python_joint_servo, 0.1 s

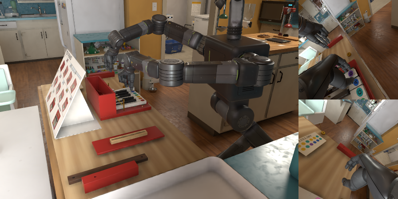R joints 119 47 -123 83 73 -89 108, 561 -417 983, 0 0 -100, 26 -96 0, 30, tips 16 24 124, 24 69 125, 6 69 126, -10 40 66, -21 39 60. L joints 92 -9 -93 63 96 -49 -4, 462 -247 925, -5 -3 -100, -25 97 -2, 18, tips 16 -29 125, 21 -62 126, 4 -62 125, -10 -40 67, -21 -39 59. Torso joints 263. Base. Camera 617 968 1416, -19 -89 -42, -98 21 1
right.servo_j([2.081, 0.813, -2.149, 1.451, 1.281, -1.557, 1.891])
right.gripper.move(0.030)
right.move_thumb(0.016, 0.024, 0.124)
right.move_index(0.024, 0.069, 0.125)
right.move_middle(0.006, 0.069, 0.126)
right.move_ring(-0.010, 0.040, 0.066)
right.move_little(-0.021, 0.039, 0.060)
left.servo_j([1.614, -0.165, -1.618, 1.101, 1.674, -0.858, -0.071])
left.gripper.move(0.018)
left.move_thumb(0.016, -0.029, 0.125)
left.move_index(0.021, -0.062, 0.126)
left.move_middle(0.004, -0.062, 0.125)
left.move_ring(-0.010, -0.040, 0.067)
left.move_little(-0.021, -0.039, 0.059)
torso.move(0.263)
base.move(0.000, 0.000, 0.000)

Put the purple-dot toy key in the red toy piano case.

right.move_thumb(0.015, 0.024, 0.124)
left.servo_j([1.609, -0.164, -1.620, 1.103, 1.670, -0.854, -0.070])
left.gripper.move(0.004)
left.move_thumb(0.018, -0.051, 0.118)
left.move_index(0.021, -0.049, 0.121)
left.move_middle(0.005, -0.054, 0.122)
